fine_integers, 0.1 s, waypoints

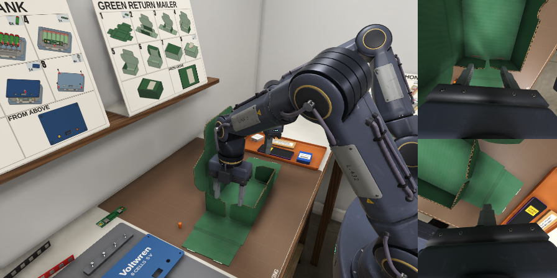R 473 -189 95, 0 1 -100, 62 -79 -1, 0. L 475 115 83, 1 0 -100, -100 -8 -1, 62. Base. Camera 192 696 593, 46 -77 -45, -86 -52 0
47334,-18854,9543,-29614,-10263,-49,0,47522,11498,8310,-23081,21274,-108,6228,0,0,0

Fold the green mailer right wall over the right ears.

50547,-26585,6320,-31314,-2026,-28,0,47192,11508,7009,-23087,21334,28,6367,-3,3,1
